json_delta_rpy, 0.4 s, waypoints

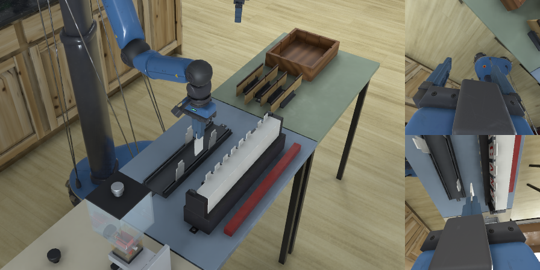R 422 -517 247, -1 1 -100, 87 -49 -1, 3. L 501 395 202, 0 0 -100, 0 -100 0, 94. Base. Camera 552 -1627 1202, -8 75 -65, 99 11 0

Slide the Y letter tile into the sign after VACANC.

{"right": {"position": {"x": 15.2, "y": -124.0, "z": -7.1}, "rotation": {"roll": -0.4, "pitch": -0.1, "yaw": 0.0}, "grip": 0.00}, "left": {"position": {"x": -0.1, "y": 0.1, "z": 0.0}}, "base": {"forward": 0.1, "left": 0.1, "turn_left": 0.0}}
